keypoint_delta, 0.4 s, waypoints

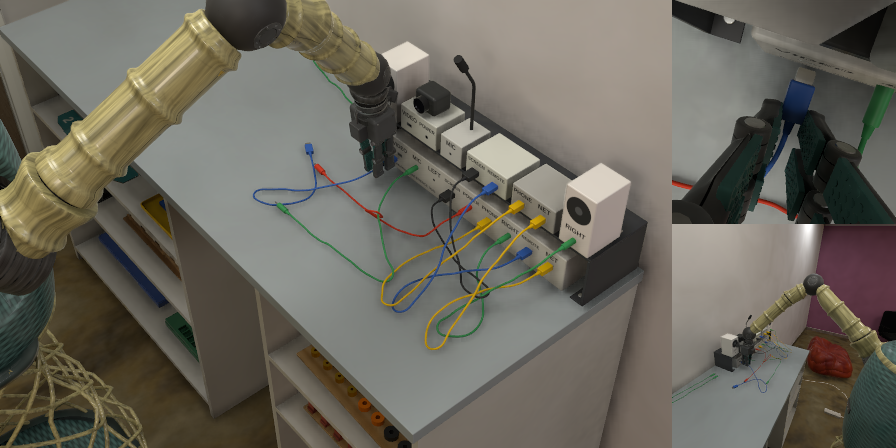R 31 1297 1562, 9 99 7, 62 0 -79, 15. Base. Camera 2202, -3 68 73, 100 4 0

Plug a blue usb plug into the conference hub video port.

R505500505509499488491499512 B500500500
